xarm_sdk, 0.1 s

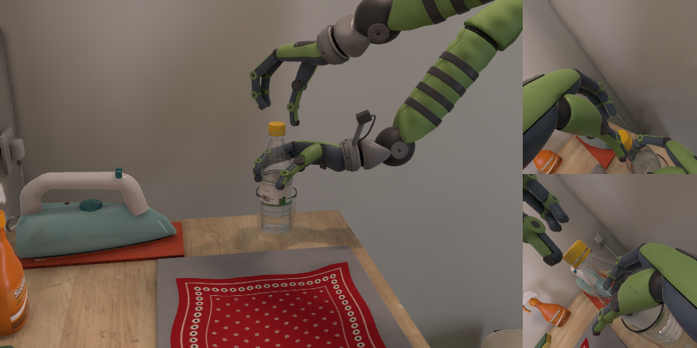R 744 135 133, 23 94 -25, 97 -24 0, 49, tips 15 8 148, 23 72 144, 6 71 145. L 749 102 256, 34 2 -94, -94 -9 -34, 51, tips 15 -8 146, 23 -74 144, 6 -73 144. Camera 187 957 543, 53 -76 -38, -81 -58 1
right.set_servo_cartesian([743.7, 134.9, 133.4, 179.0, -75.3, 77.1])
right.set_gripper_position(350)
right.move_thumb(15.0, 8.0, 147.7)
right.move_index(23.4, 71.9, 143.8)
right.move_middle(6.1, 71.3, 145.0)
left.set_servo_cartesian([748.6, 101.8, 256.3, -160.3, -0.4, -84.7])
left.set_gripper_position(365)
left.move_thumb(15.0, -7.8, 146.0)
left.move_index(22.7, -73.6, 144.0)
left.move_middle(5.9, -73.5, 143.9)

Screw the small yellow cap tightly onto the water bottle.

right.set_servo_cartesian([743.6, 134.5, 132.8, 179.6, -75.2, 76.6])
right.set_gripper_position(243)
right.move_thumb(16.4, 25.6, 148.7)
right.move_index(20.9, 54.3, 139.9)
right.move_middle(5.5, 66.1, 143.0)
left.set_servo_cartesian([748.6, 101.3, 255.9, -160.3, -0.3, -84.8])
left.set_gripper_position(366)
left.move_thumb(14.9, -8.0, 146.0)
left.move_index(23.4, -73.0, 144.4)
left.move_middle(5.8, -73.7, 143.9)
